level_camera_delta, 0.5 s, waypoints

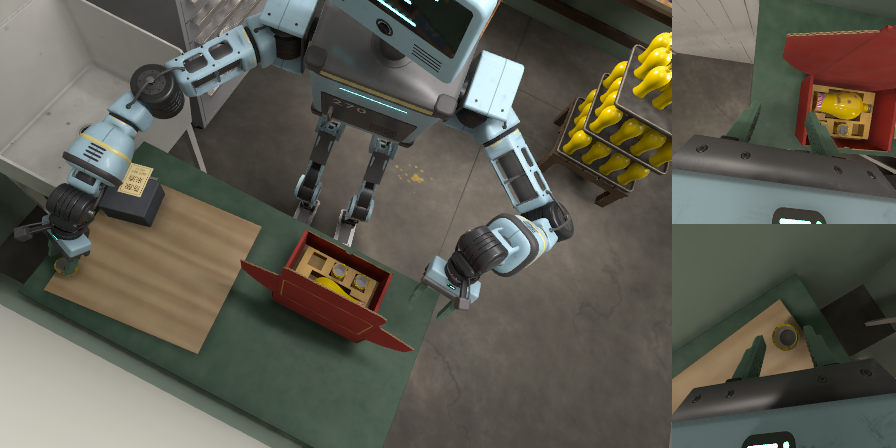R -499 1058 284, -36 85 -37, -71 0 70, 54. L 359 885 169, -22 90 -37, -86 0 52, 62. Base. Camera 1137, 15 92 37, 99 -17 0

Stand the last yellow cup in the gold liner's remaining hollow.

R496522495500500500500 L500500500
